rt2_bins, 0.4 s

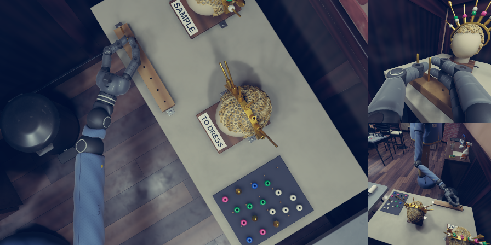R 973 -565 65, 94 -35 -1, -35 -94 1, 1, tips 0 -13 177, 15 11 178, -15 11 178. Base. Camera 575 -757 1520, 9 1 -100, -2 -100 -1

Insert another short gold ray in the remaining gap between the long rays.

0 117 115 175 131 126 119 255 128 128 128 128 128 128 128 128 128 128 128 128
